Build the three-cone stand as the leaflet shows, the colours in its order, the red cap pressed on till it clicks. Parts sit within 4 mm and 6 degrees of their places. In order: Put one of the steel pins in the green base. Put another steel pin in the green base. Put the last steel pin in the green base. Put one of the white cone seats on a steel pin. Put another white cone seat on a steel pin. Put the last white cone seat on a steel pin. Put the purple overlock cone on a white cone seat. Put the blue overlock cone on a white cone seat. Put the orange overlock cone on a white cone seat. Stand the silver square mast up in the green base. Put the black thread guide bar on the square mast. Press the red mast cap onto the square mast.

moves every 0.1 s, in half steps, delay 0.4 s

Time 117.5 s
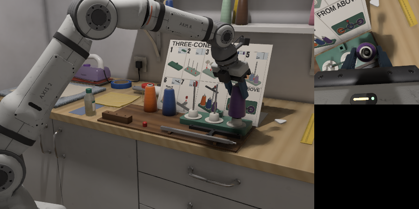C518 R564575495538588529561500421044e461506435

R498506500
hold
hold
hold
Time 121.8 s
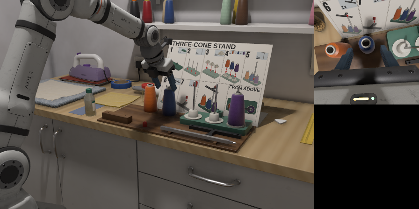C518 R507578535530588538578500438063e435496443

hold
hold
R500498498500500500460
R500500500500500500460
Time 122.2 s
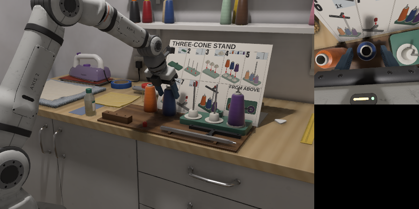C518 R509586538530588538578499438063e438499448

R500500500500500500460
R500500500500500500460
R500498500500500500460
R500498500500500500490
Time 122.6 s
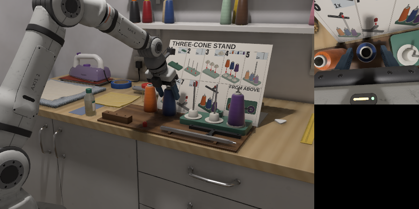C518 R509587538530587538578499438063e438500448

R500496500500500500490
R500484498500500500490
R502466496
R508444492500502500500
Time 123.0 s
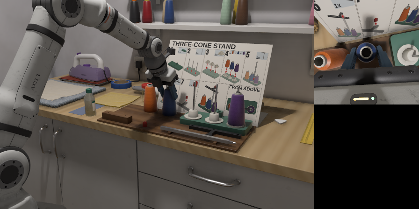C518 R509587538530588538578499438044e438500448

R516426486
R522410482500504500500
R526404478500504500500
R530402474500506500500
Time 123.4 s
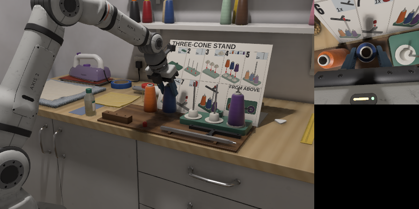C518 R510582538530588537578499438044e438499447

R532404472500506500500
R540410466500508500500
R550422458500508500500
R564440448500510500500
